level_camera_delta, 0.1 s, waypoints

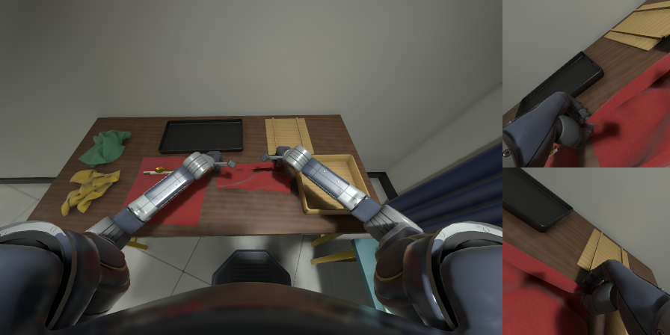R 125 642 430, -5 100 1, 0 -1 100, 0, tips 16 42 122, 21 56 124, 4 58 124, -12 55 122, -27 57 109. L -143 647 405, 6 100 1, 0 1 -100, 0, tips 16 -41 123, 21 -56 124, 4 -57 125, -13 -54 121, -27 -56 109. Base. Head 0 57. Camera 673, 0 84 54, 100 0 0

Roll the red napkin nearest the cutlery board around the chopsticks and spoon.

R500474487500500500501t500502499i500497499m500500500r500499500l500500500 L500478492500500500501t500497499i500502499m500501500r500500500l500501500 B500500500 E503497
